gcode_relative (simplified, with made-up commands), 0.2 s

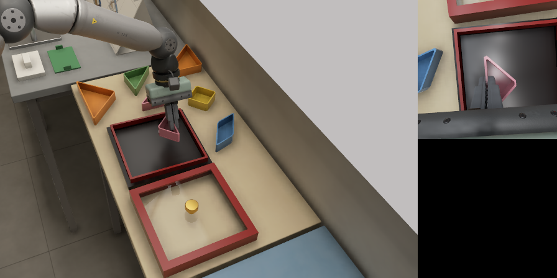R 662 100 75, -1 -34 -94, -100 4 0, 2. Camera 360 -664 853, 33 62 -71, 90 -43 5

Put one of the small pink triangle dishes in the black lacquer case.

G91 G1 X0.0 Y-0.1 Z-3.0 A0.0 B0.0 C0.0 S0.0
